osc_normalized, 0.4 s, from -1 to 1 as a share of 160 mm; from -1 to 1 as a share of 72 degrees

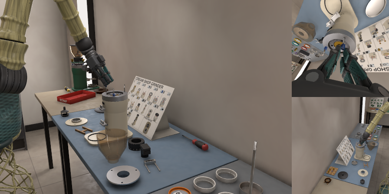R 546 -300 305, 17 -55 -82, 96 28 0, 11. Base. Camera -394 -1315 594, 75 60 -27, 62 -78 -1

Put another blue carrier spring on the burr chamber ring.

[-0.003, 0.006, -0.159, 0.000, 0.000, 0.000, 0.88, 0.000, 0.000, 0.000]
